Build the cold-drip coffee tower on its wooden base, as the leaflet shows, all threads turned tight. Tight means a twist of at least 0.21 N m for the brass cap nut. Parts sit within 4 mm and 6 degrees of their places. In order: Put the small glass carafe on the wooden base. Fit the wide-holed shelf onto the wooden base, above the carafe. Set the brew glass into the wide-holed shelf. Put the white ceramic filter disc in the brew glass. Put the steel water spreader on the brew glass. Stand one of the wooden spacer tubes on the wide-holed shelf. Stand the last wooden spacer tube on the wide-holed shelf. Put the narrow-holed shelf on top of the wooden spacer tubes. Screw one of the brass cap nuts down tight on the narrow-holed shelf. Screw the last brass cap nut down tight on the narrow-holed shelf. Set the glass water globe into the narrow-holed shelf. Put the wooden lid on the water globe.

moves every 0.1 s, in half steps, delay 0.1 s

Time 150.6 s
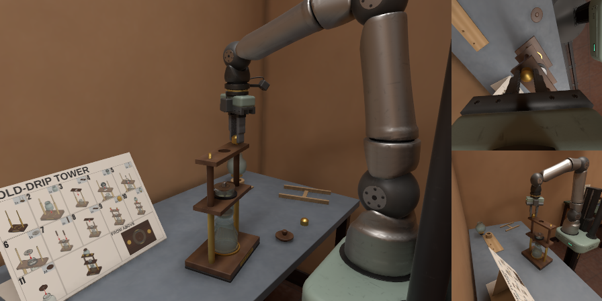C516 R502558475500600500543500410027e568475418

R502500500500608500500
R502500500500608500500
R500500500500606500500
R500500500500606498500
R500500500500606500500
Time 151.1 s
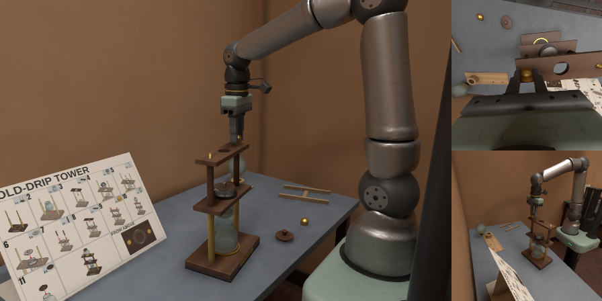C516 R502558475500600500445500416027e568475418

R500500500500606500500
R500500500500606500500
R500500500500608500500
R500500500500608500500
R500500500500606500500
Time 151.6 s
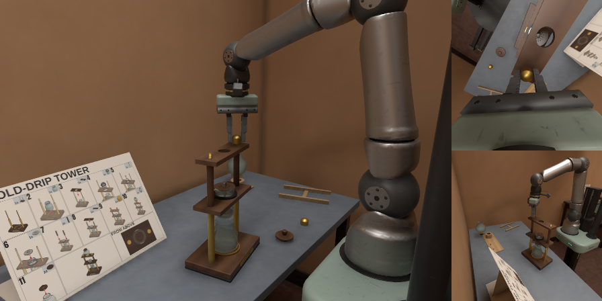C516 R502558475500600500400500503027e568475418

R500500500500606500500
R500500500500606500500
R500500500500606500500
R500500500500606500500
R500500500500606500500
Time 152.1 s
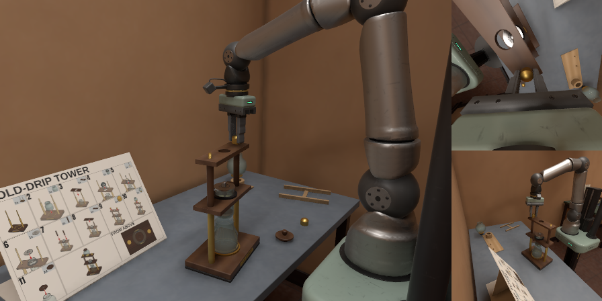C516 R502558475500600500450500587027e568475417

R500500500500606500500
R500500502500602500500
R500500500500580500500
R500500500500554500500
R500500500500528500500
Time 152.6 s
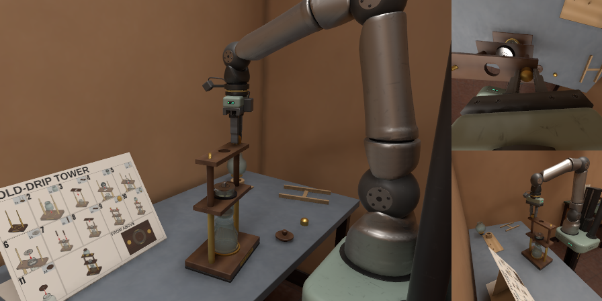C516 R502558475500600500534500594027e567475417

hold
hold
R500500500500500500511
hold
hold
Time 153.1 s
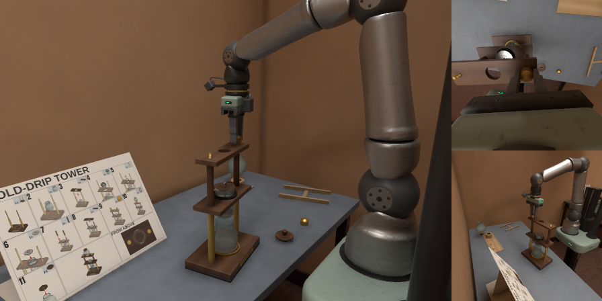C516 R502558475500600500542500591037e567475417

hold
R500500500500496500500
R500500500500472500500
R500500500500444500500
R502500500500418500500
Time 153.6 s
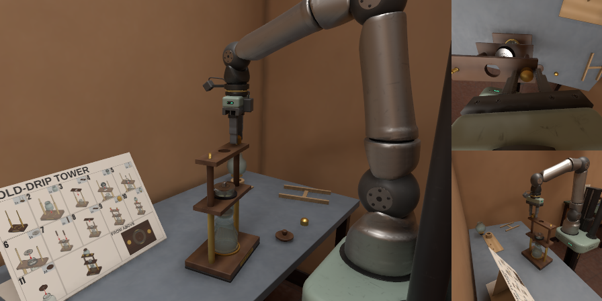C516 R502558475500600500527500596038e567475417

R502500500500400500500
R500500500500394500500
R498500500500392500500
R500500500500392500500
R502500500500392498500
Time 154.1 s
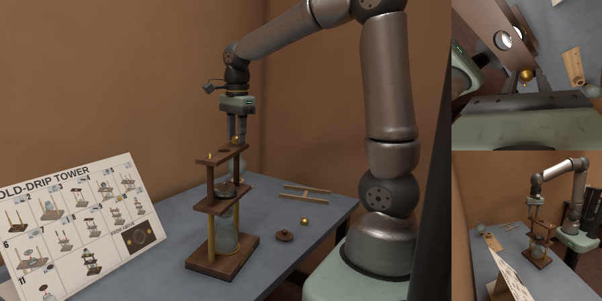C516 R502558475500600500437500578038e568475417

R500500500500392498500
R500500500500392500500
R500500500498392500500
R500500500498392500500
R500502500500392500500
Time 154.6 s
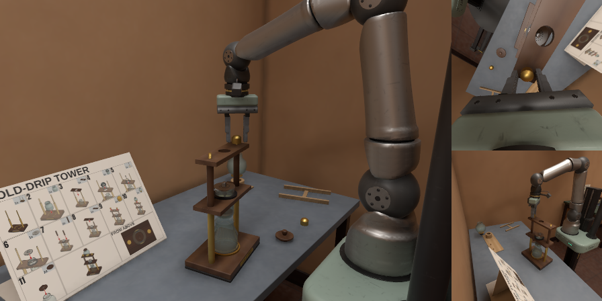C516 R502558475500600500401500485038e568475418

R502500500500394500500
R500500500500392500500
R498500500500392500500
R500500500500392500500
R500500500500392500500
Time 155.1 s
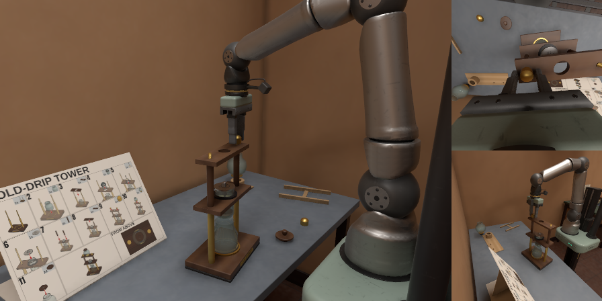C516 R502559475500600500462500407038e568475418

R500500500500394500500
R500500500500392500500
R500500500500392500500
R500500500500392500500
R500500500500394500500
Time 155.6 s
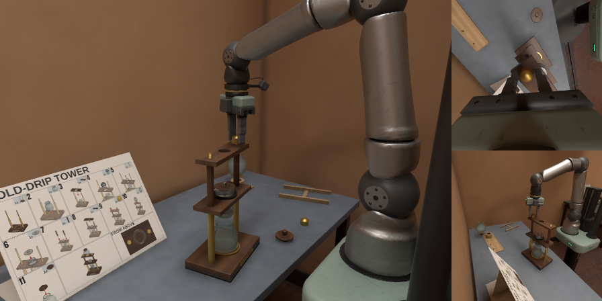C516 R502559475500600500560500420038e568475418

R500500500500392500500
R500500500500392500500
R500500500500392500500
R500500500500392500500
R500500500500398500500
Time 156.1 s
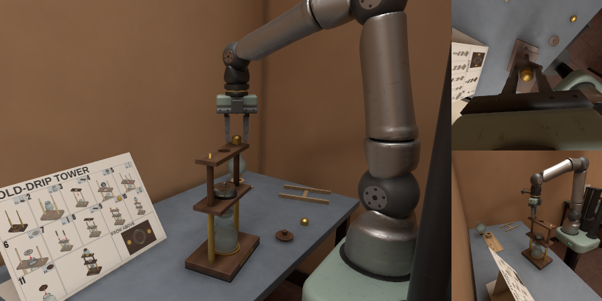C516 R502559475500600500599500510038e568475418

R500500500500420500500
R500500500500446500500
R500500500500472500500
hold
hold
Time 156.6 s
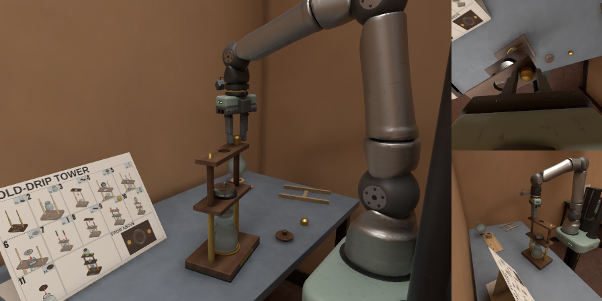C516 R502559475500600500579500561038e568475418

R500500500500500500477
hold
hold
hold
R500500500500504500500
